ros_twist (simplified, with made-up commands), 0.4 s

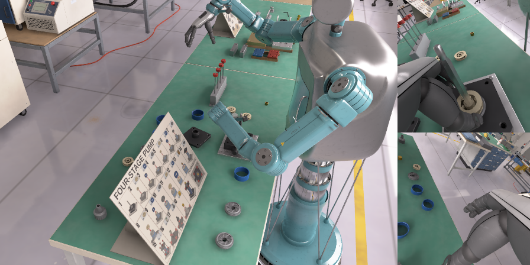R 509 -383 1109, -4 13 -99, 94 34 0, 96, tips 15 -12 123, 21 106 124, 4 106 125. L 336 -38 860, -37 1 -93, 4 100 0, 30, tips 16 -15 124, 15 -75 126, 6 -45 64. Base. Camera 457 1137 1783, 3 -79 -62, -100 -4 0

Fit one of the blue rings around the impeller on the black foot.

right_twist: {linear: {x: 0.000, y: 0.000, z: 0.000}, angular: {x: 0.00, y: 0.00, z: 0.00}}
right_gripper: {position: 0.096}
right_thumb: {thumb_x: 0.000, thumb_y: 0.000, thumb_z: 0.000}
right_index: {index_x: 0.000, index_y: 0.000, index_z: 0.000}
right_middle: {middle_x: 0.000, middle_y: 0.000, middle_z: 0.000}
left_twist: {linear: {x: 0.041, y: -0.003, z: 0.063}, angular: {x: 0.00, y: 0.00, z: 0.00}}
left_gripper: {position: 0.045}
left_thumb: {thumb_x: -0.003, thumb_y: 0.015, thumb_z: 0.000}
left_index: {index_x: 0.000, index_y: -0.020, index_z: 0.000}
left_middle: {middle_x: 0.000, middle_y: 0.002, middle_z: 0.019}
cmd_vel: {linear: {x: 0.000, y: 0.000}, angular: {z: 0.000}}
